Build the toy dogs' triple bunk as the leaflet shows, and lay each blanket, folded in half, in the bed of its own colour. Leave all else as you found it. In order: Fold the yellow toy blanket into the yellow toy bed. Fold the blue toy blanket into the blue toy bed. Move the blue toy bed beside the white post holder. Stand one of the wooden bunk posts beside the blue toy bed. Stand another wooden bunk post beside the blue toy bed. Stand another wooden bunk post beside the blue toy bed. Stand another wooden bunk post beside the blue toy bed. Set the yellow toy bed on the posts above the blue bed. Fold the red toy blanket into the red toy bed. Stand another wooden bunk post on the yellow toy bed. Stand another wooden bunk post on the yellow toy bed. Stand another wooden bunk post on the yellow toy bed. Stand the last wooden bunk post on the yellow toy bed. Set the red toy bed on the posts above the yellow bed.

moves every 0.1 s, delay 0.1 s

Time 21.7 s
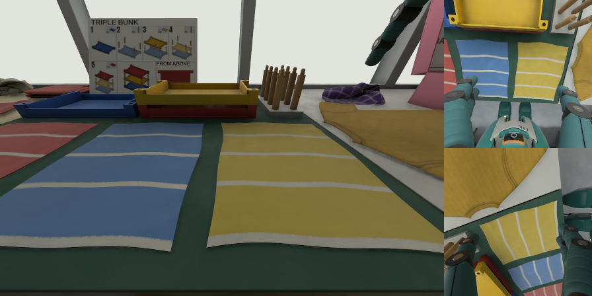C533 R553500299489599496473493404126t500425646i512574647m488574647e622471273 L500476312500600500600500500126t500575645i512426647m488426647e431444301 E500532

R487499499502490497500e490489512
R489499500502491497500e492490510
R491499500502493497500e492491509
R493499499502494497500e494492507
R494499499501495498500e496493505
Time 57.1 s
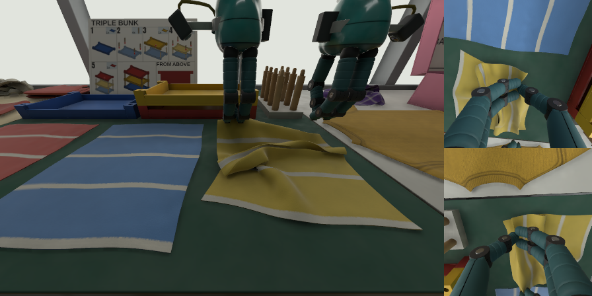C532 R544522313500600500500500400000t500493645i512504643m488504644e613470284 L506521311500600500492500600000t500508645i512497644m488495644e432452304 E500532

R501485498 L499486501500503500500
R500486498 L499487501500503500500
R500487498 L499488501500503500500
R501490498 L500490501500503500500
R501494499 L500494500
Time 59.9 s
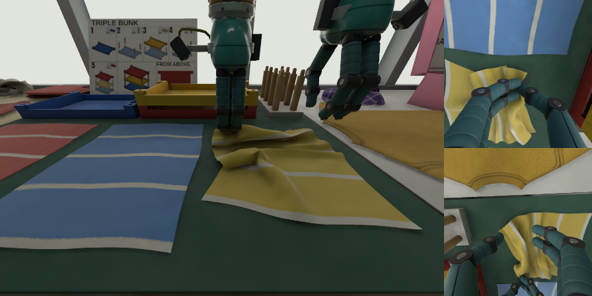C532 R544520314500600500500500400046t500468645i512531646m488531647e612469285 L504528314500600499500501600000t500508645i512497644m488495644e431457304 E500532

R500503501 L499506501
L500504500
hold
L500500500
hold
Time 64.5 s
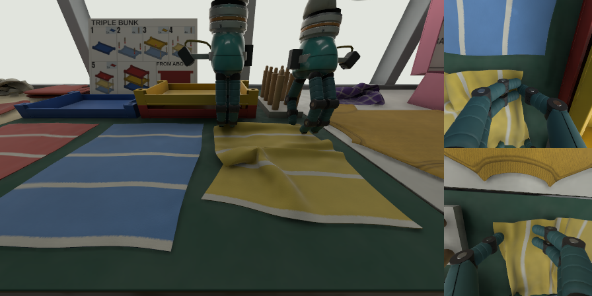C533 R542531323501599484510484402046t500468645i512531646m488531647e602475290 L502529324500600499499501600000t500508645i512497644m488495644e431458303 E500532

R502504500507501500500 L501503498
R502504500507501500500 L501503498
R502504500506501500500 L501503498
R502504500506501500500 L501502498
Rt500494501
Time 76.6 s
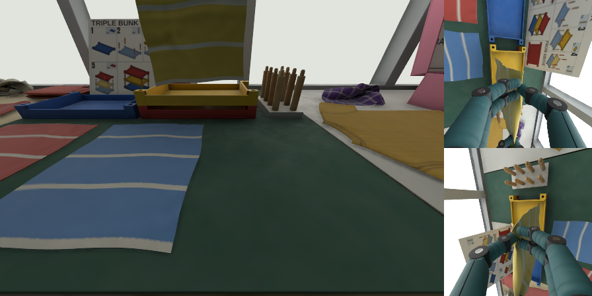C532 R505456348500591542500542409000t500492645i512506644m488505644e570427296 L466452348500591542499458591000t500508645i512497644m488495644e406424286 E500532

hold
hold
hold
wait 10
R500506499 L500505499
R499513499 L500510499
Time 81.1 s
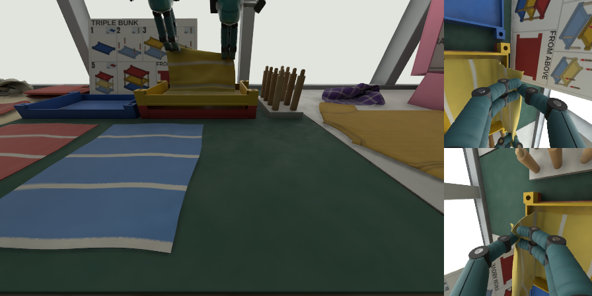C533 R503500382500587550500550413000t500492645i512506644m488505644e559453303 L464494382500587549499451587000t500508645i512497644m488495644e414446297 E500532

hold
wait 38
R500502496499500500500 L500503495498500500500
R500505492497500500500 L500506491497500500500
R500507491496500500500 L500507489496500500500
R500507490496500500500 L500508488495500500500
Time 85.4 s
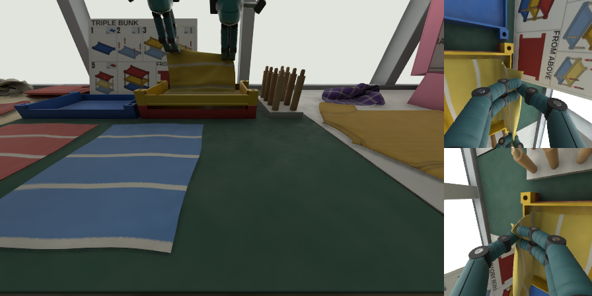C532 R505502381500588548500548412000t500492645i512506644m488505644e561453304 L466496381500588548500452588000t500508645i512497644m488495644e414447298 E500532

R500507490496500500500 L500509487494500500500
R500508490496500500500 L500510487494500500500
R500509490495500500500 L500511487494500500500
R500509490495500500500 L500511486494500500500
R500509490495500500500 L500512486494500500500
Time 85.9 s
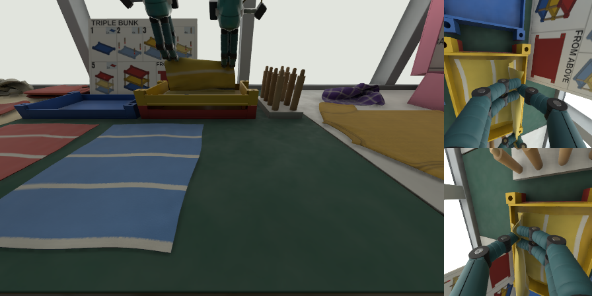C532 R505506376500591541500541409000t500492645i512506644m488505644e562455304 L466501374500592538500462592000t500508645i512497644m488495644e413448298 E500532

R500509490495500500500 L499512486493500500500
R500509490495500500500 L499512487493500500500
R500509490495500500500 L500512487494500500500
R500510490495500500500 L500513487493500500500
R500510491495500500500 L499514488493500500500
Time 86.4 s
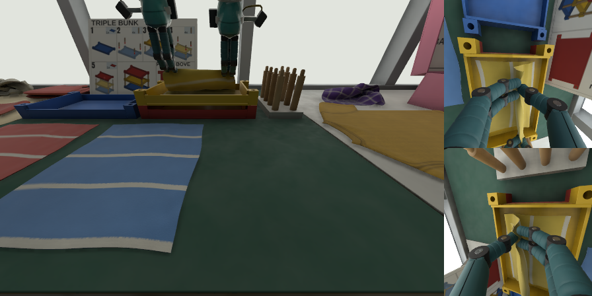C532 R505511370500595533500533405000t500492645i512506644m488505644e563457304 L465508366500596527500473596000t500508645i512497644m488495644e412450298 E500532

R500510492495500500500 L500514489494500500500
R500510493496500500500 L500513490495500500500
R500510493497500500500 L500513491495500500500
R500511493497500500500 L500513491495500500500
R500510494496500500500 L500511493495500500500
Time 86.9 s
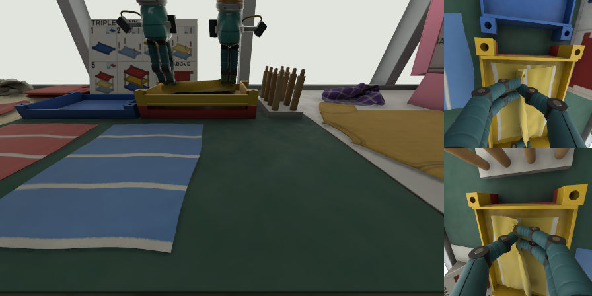C532 R505517365500597525500525403000t500492645i512506644m488505644e563460305 L465515360500599516500484599000t500508645i512497644m488495644e411454298 E500532

R500509495497500500500 L500510494496500500500
L500507496
R500502499499500500500 L500502498499500500500
R500500500
hold
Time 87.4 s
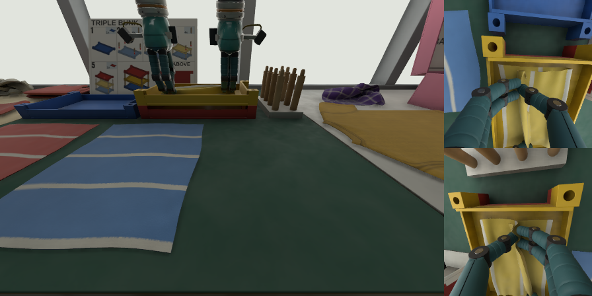C532 R505521363500598521500521402000t500492645i512506644m488505644e563461305 L465520357500599510500490599000t500508645i512497644m488495644e412456299 E500532

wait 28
R500500499t500494500i500507502m500508502 Lt500506501i500491503m500492503
R500499498t500486500i500516503m500517503 L500499499499500500500t500515501i500484503m500483503
R500499497499500500500t500485500i500517503m500517503 L500499498498500500500t500515501m500483503
R500499497t500492500i500509501m500509501 L500498498t500508500m500491501
R500499497499500500500t500499500i500501500m500501500 L500498498499500500500t500501500m500498500
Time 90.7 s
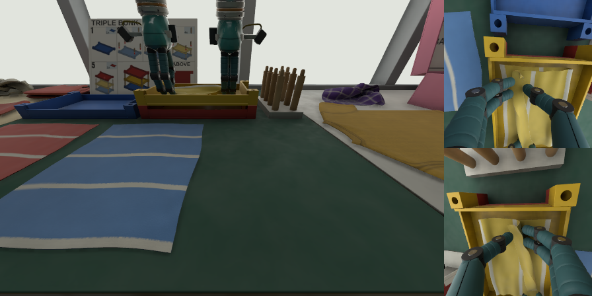C532 R505520362500598520500520402020t500481645i512518647m488518647e563461305 L465519356500600509500491600018t500519646i512485646m488482647e412456299 E500532

R500499497499500500500 L500498498498500500500
R500499497499500500500 L500498498
R500499497499500500500 L500498498499500500500
R500499497499500500500 L500499498499500500500
R500500498 L500499498499500500500m500501500
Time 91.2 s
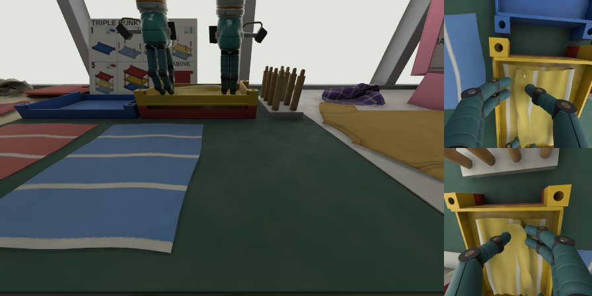C532 R505520360500598518500518402022t500480645i512519647m488519647e564461305 L465518355500600506500494600022t500520646i512481647m488480647e412455299 E500532

R500500499 L500499499499500500500
hold
hold
R500499500499500500500t500496500i500504500m500504500 Lt500504500i500496500m500496500
R500497500t500487500i500513500m500513500 L500499500t500512500i500488500m500488500
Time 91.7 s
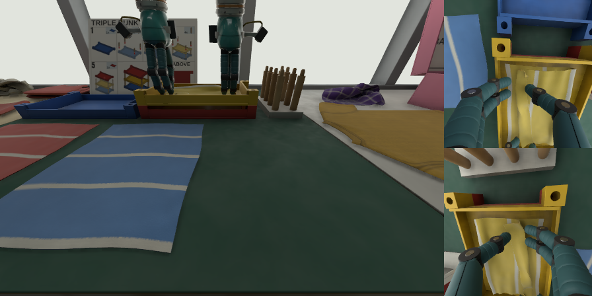C532 R505520360500598518500518402022t500480645i512519647m488519647e564461305 L465518355500600505500495600022t500520646i512481647m488481647e412455299 E500532

R500496499499500500500t500480500i500521500m500521500 L500498500499500500500t500520500i500480500m500480500
R500496499498500500500t500475500i500526500m500526500 L500497500t500525500i500475500m500475500
R500496500t500473500i500527500m500527500 Lt500527500i500473500m500472500
R499497500499500500500t500475500i500525499m500525499 L500499499499500500500t500523500i500467499m500467498
R499497499499500500500 L500498499t500517499i500480499m500479498
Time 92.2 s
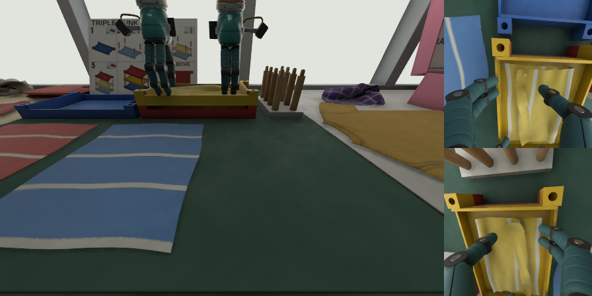C532 R505518359500599515500515401077t500452646i512546648m488546647e563460305 L465517355500600504500496600075t500547646i512455647m488455648e413455299 E500532

R499497498498500500500i500511499m500512499 L501497499499500500500i500491499m500491499
R500496499498500500500 L500497499m500499500
R500497499498500500500i500502500m500506500 L500497499i500501500m500501500
R499497499m500504499 L500498499499500500500m500501500
R499497499499500500500m500500499 L501498499
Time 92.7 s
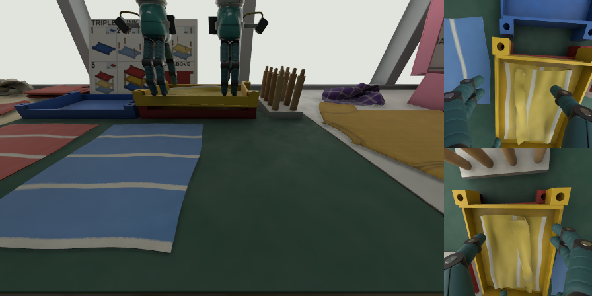C532 R504516359500599512500512401110t500436646i512564647m488564647e562459305 L465515354500600503500497600110t500564645i512437647m488436646e413454299 E500532

R499498499498500500500m500498500 L501499499499500500500
R499498499498500500500i500499500m500498500 L500499499
R500498499498500500500 L500499498499500500500
R500498499
R499499498498500500500 L501499498499500500500
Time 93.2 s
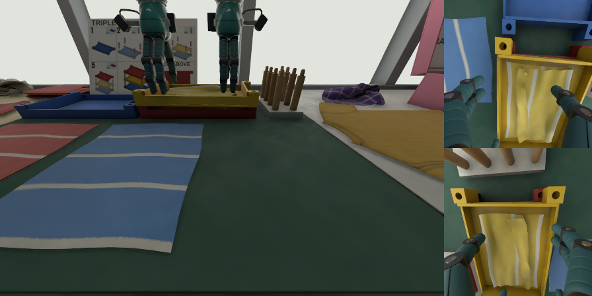C532 R504515358500600509500509400110t500436646i512563647m488564646e561459305 L466515353500600501500499600110t500564645i512437647m488437646e413454299 E500532

hold
R499500499498500500500 L501500498
R499500498 L501500497
R498500498499500500500 L500500497
R499500498498500500500 L500500497
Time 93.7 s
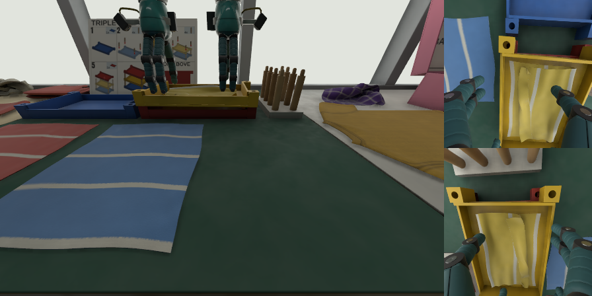C532 R503515357500600506500506400110t500436646i512563647m488563646e559459305 L466515352500600500500500600110t500564645i512437647m488437646e413454299 E500532

R499500498 L501501497
R499500499499500500500 L501501497
R498501498498500500500 L501500496
R498501498 L501500496
R499501498499500500500 L501501497
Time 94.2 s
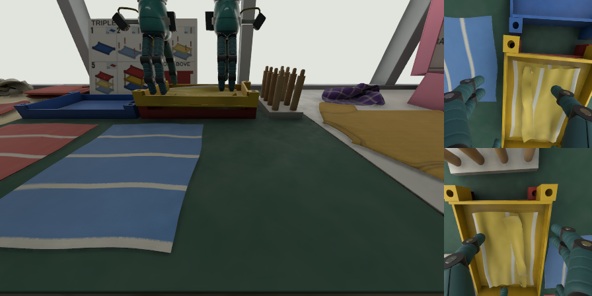C532 R503515356500600503500503400110t500436646i512563647m488563646e558459305 L466515350500600500500500600110t500564645i512437647m488437646e412454299 E500532

R499500498499500500500 L501501497
R498501498498500500500 L501501496
R499501498 L500500496
L500500498
R500500500
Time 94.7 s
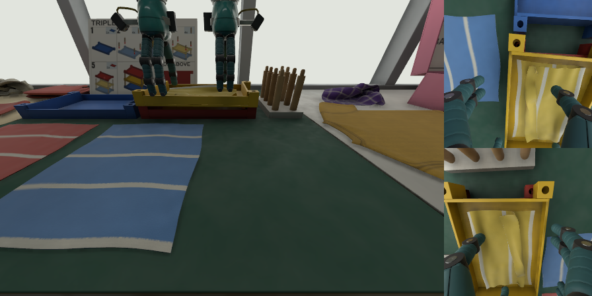C532 R502515355500600500500500400110t500436646i512563647m488563646e557459305 L467515348500600500500500600110t500564645i512437647m488437646e411454298 E500532

hold
hold
R500503500 L500503500
R500506500 L500506500
R500509500 L500508500
R500509500 L500508500
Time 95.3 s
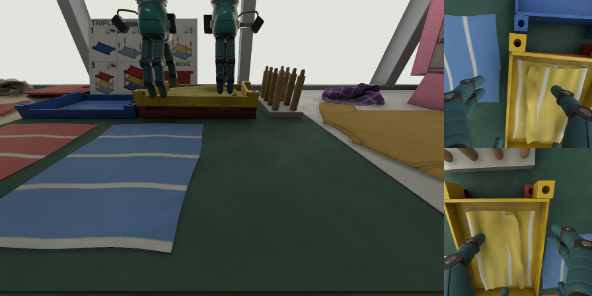C532 R502517355500600500500500400110t500436646i512563647m488563646e557460305 L467516348500600500500500600110t500564645i512437647m488437646e411454298 E500532

R500509500 L500508500
R500509500 L500508500
R500509500 L500508500
R500507500 L500507500
R500504500
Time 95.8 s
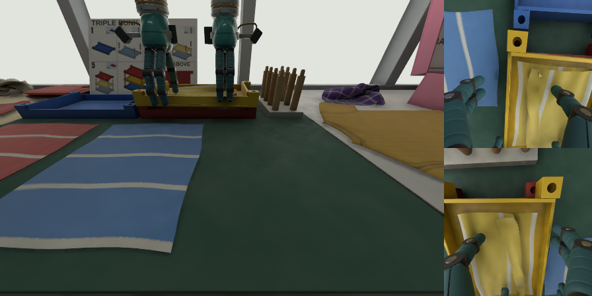C532 R502521355500600500500500400110t500436646i512563647m488563646e557463305 L467521348500600500500500600110t500564645i512437647m488437646e411457298 E500532

hold
hold
hold
R500500496 L500501499
R501500492 L500501497
R501500490 L500501496e498496499
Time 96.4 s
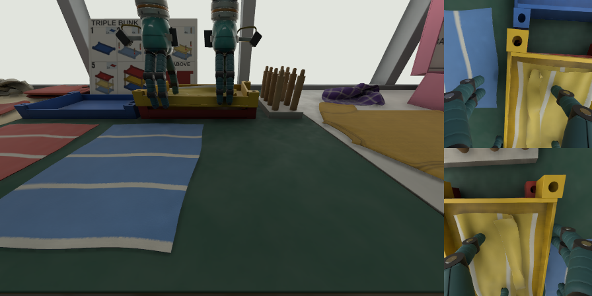C532 R502523354500600500500500400110t500436646i512563647m488563646e558463305 L467522348500600500500500600110t500564645i512437647m488437646e411457298 E500532

R500500490 L500501496
R500500490 L500500496
R500500491 L499500495
R499500491 L499500494
R500500490e506496500 L500500494
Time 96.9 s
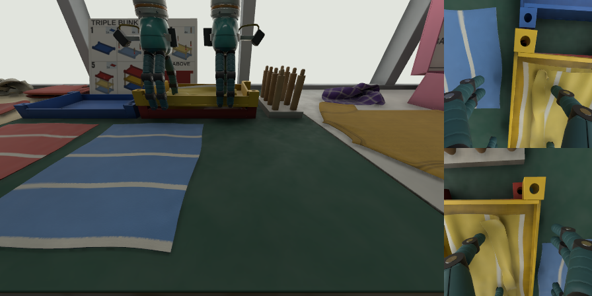C533 R501522348500600500500500400110t500436646i512563647m488563646e561463304 L466522344500600500500500600110t500564645i512437647m488437646e408455296 E500532

R500500490 L500500493
R500500491 L500500492
R500500491 L500500493
R500500491 L500500493
R500500490 L500500493
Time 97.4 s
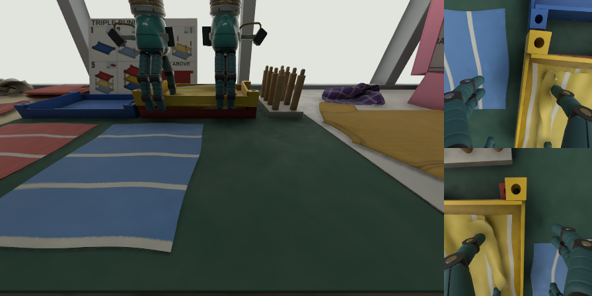C533 R501522343500600500500500400110t500436646i512563647m488563646e564462304 L465522341500600500499500600110t500564645i512437647m488437646e406455295 E500532

R500500490 L500500493
R500500491 L500500493
R500500491 L501500493
R500500490 L500500493
R499500490 L500500493
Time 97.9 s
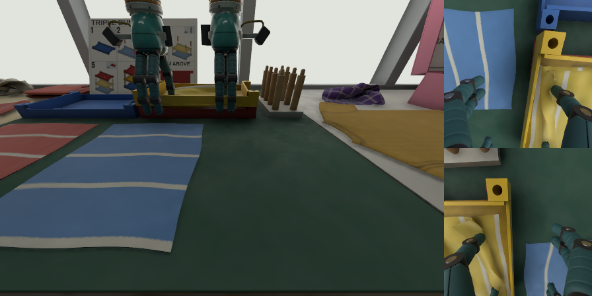C533 R501522337500600500500500400110t500436646i512563647m488563646e567462304 L466522337500600500500500600110t500564645i512437647m488437646e404454294 E500532

R499499491 L500500494
R500499492 L500500494
R500500494 L500500496
R500500498
hold
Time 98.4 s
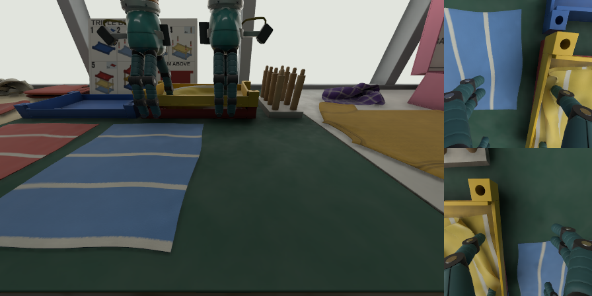C533 R501522332500600500500500400110t500436646i512563647m488563646e569461303 L465522334500600500499500600111t500564645i512437647m488437646e403454293 E500532

hold
R500492500 L500492500
R500483500 L500484501
R500480500 L500480501
R500482501 L500482502
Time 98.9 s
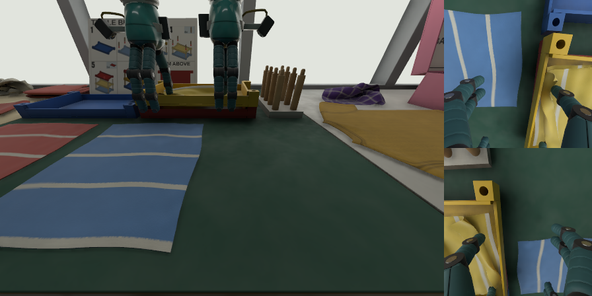C533 R501518333500600500500500400110t500436646i512563647m488563646e569459303 L466518334500600500500500600111t500564645i512437647m488437646e403453293 E500532

R500485502 L500485503
R500488502501500500500 L500489504501500500500
R501492505503500500500 L500492506502500500500
R501494509504500500500 L500494508503500500500
R501495513503500500500 L500495512504500500500
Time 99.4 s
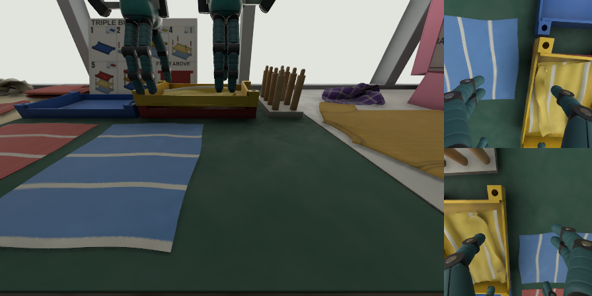C533 R501511334500600502500502400110t500436646i512563647m488563646e569455303 L465511336500600501499499600111t500564645i512437647m488437646e403449293 E500532

R502495516503500500500 L499495515504500500500
R503496519504500500500 L498496517504500500500
R503497522504500500500 L499497519504500501500
R503498524504500500500 L499498520504500501500
R503499525504500500500 L499499521503500500500
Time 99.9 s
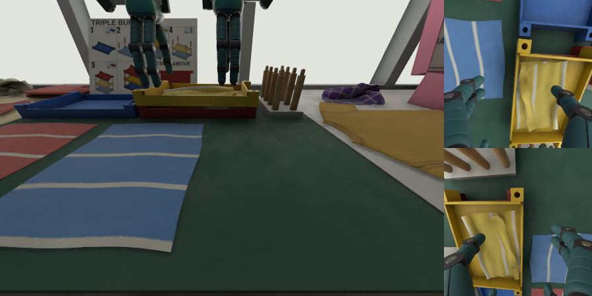C533 R502508344500600509500509400110t500436646i512563647m488563646e567454303 L465508344500600509499491600111t500564645i512437647m488437646e405449294 E500532

R503499524503500500500 L498500521503500500500
R503500522503500500500 L498500518503500500500
R502500513 L499500511
hold
hold
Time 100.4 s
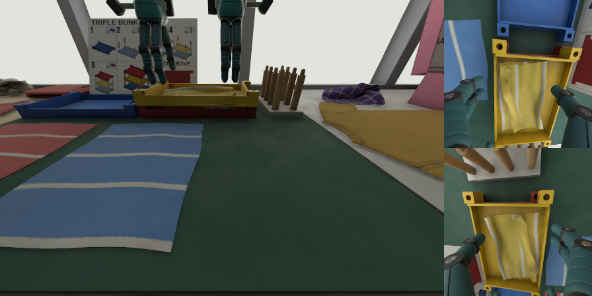C533 R503508355500599514500514401110t500436646i512563647m488563646e564454303 L464508354500599513500487599111t500564645i512437647m488437646e409450296 E500532

R500500500
hold
R502500500 L502500499 B500501500
R504500499 L504500499 B501504500
R506500498 L506500498 B502507500
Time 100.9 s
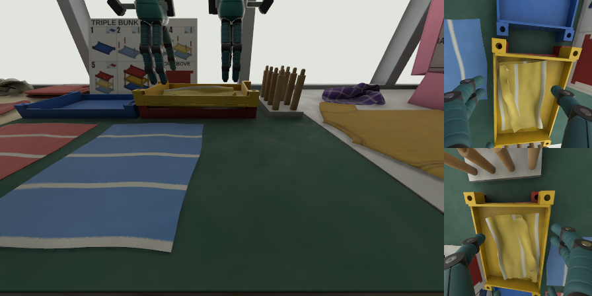C533 R504508355500599514500514401110t500436646i512563647m488563646e564454303 L465508354500599513499487599111t500564645i512437647m488437646e409450296 E500532

R507500498 L507500498 B503509500
R509500497 L510500497 B503510500
R512500496 L512500496e507495502 B504512499
R513500496 L513500495e507496502 B504513499
R513501496 L513500496 B504514500
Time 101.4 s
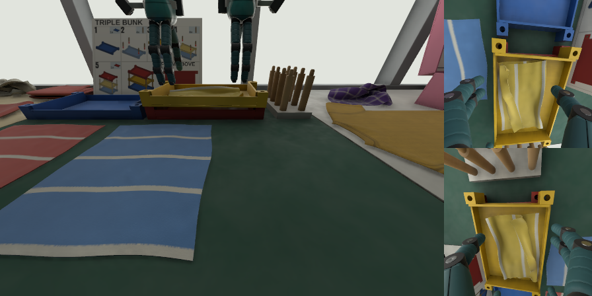C532 R510507357500599514499514401110t500436646i512563647m488563646e570453306 L471507356500599514501486599111t500564645i512437647m488437646e412448301 E500532

R513501496 L513501496 B504514500
R513499496 L513499496 B504513499
R512500496 L512500496 B504512499
R511500497 L511500497 B504511500
R509500498 L509500497 B503510500
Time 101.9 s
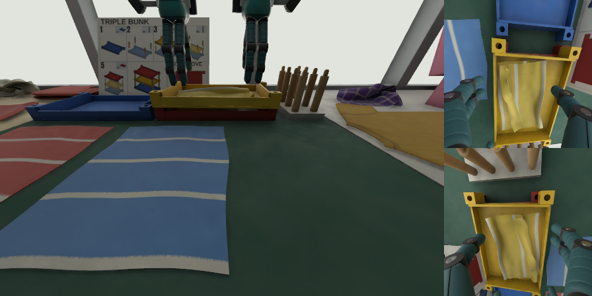C532 R516506351500599514500514401110t500436646i512563647m488563646e578452300 L477506349500599513500487599111t500564645i512437647m488437646e416447298 E500532

R507500498 L507500498 B502508500
R505500498 L505500498 B501505500
hold
hold
L501500500
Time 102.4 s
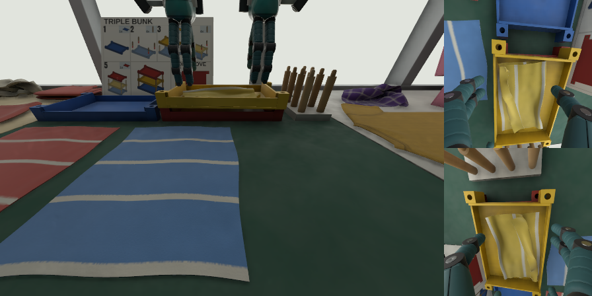C532 R522507352500599514499514401110t500436646i512563647m488563646e583453301 L483507351500599513501487599111t500564645i512437647m488437646e420448302 E500532

hold
hold
hold
hold
R499500502t500505500i500495500m500493500 L501500503t500494500i500506500m500507500
R498500504t500511500i500488500m500487500 L501500505t500488500i500512500m500513500
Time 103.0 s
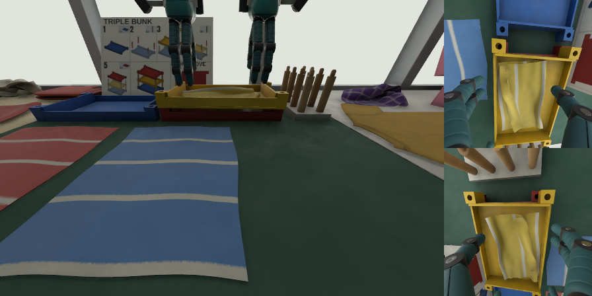C532 R521507352500599514499514401110t500436646i512563647m488563646e582453301 L483507351500599513501487599111t500564645i512437647m488437646e420448302 E500532

R498500505499500500500t500511500i500488500m500487500 L501500506499500500500t500489500i500512500m500513500
R498500506t500508500i500488500m500487500 L501500507t500492500i500512500m500513500
R497500506t500505500i500488500m500487500 L502500507t500495500i500512500m500513500
R497500506499500500500t500505500i500488500m500487500 L502500507t500496500i500512500m500513500
R497500506t500506500i500488500m500487500 L502500507499500500500t500494500i500512500m500512500
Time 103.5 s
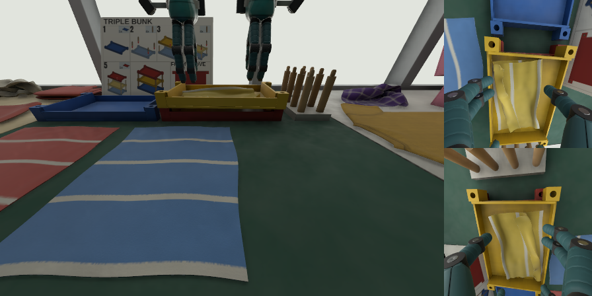C532 R520507355500599513499513401081t500448646i512547647m488546646e579454302 L483507355500599512501488599081t500552645i512453647m488455646e423449303 E500532

R497500506t500508500i500488500m500488500 L502501507t500492500i500512500m500512500
R498501506t500509500i500488500m500488500 L502501507t500490500i500512500m500512500
R498501506499500500500t500509500i500488500m500490500 L501500507t500490500i500512500m500511500
R497500507t500511500i500495500m500495500 L501500507499500500500t500488500i500505500m500505500
R496500507t500512500i500495500m500496500 L502501507t500488500i500505500m500504500
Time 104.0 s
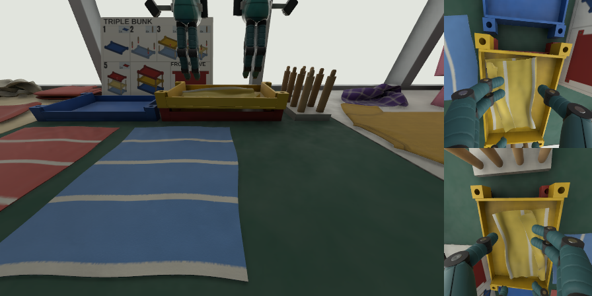C532 R519508358500599511499511401052t500459646i512529647m488528646e575454303 L484507358500599511501489599051t500540645i512471647m488472646e427450304 E500532

R497501506499500500500t500512500 L502501508t500488500
R497501506t500503499i500495499m500496500 L502501507499500500500t500494499i500508499m500507499
R497500506t500512497i500489497m500489498 L501500507t500498500i500501500m500501500
R498501506499500500500t500503500i500498500m500499500 L501500507t500494499i500504499m500504499
R497501506t500511497i500494498m500495498 L502501506500500500500t500498501i500498501m500497501
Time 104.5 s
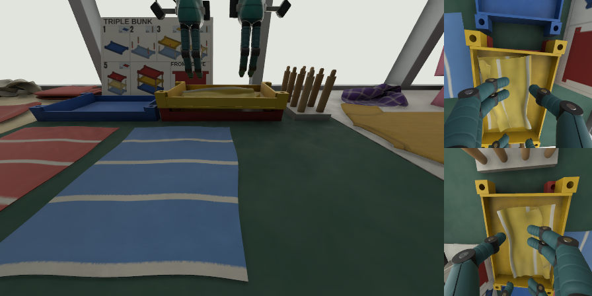C532 R517508362500600510499510400031t500473645i512521646m488521646e570454304 L485508362500600509501491600031t500527645i512478646m488479646e431451305 E500532

R497502506499500500500t500498501i500505501m500506501 L502501506499500500500
R497502506i500505501m500505501 L501502506m500497501
R498503506499500500500 L501503505i500499500
R498504505t500498501 L501504505499500500500
R497504505 L502504505
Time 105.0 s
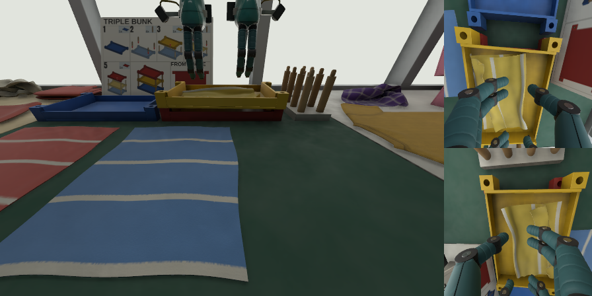C532 R516509365500600507499507400030t500475645i512523646m488523646e564455305 L486509366500600508501492600031t500525646i512477647m488476647e435452305 E500532

R498505505499500500500 L502505504
R498505504 L501505504
R498505504 L501505504499500500500
R498505504 L501505504
R498505504499500499500 L501505503
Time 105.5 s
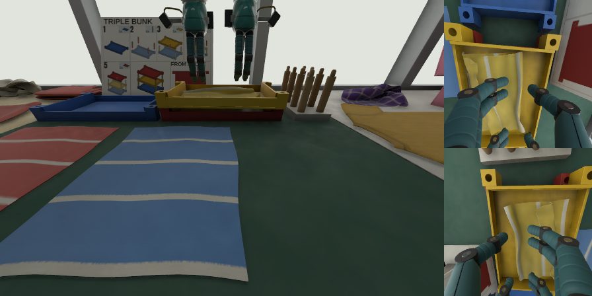C532 R514511368500600506499506400032t500475645i512524646m488524646e560457305 L487511368500600506501494600031t500525646i512476647m488476647e440454306 E500532

R498504503 L501504503
R498502502 L500503502499500500500
hold
hold
hold
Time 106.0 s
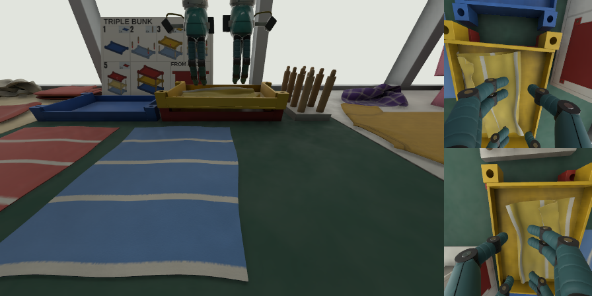C532 R514513369500600505499505400032t500475645i512524646m488524646e556457305 L487513369500600505501495600031t500525646i512476647m488476647e443455306 E500532

R500502500 L500502500t500498500i500501500m500501500
R500505499t500505499i500497499m500497499 L500504500t500495499i500504499m500504499
R500508499t500502500i500498500m500498500 L500506500t500499500i500502500m500502500
R500508499t500506498i500496499m500496499 L500507500
R500508499t500499501i500500501m500500501 L500507500
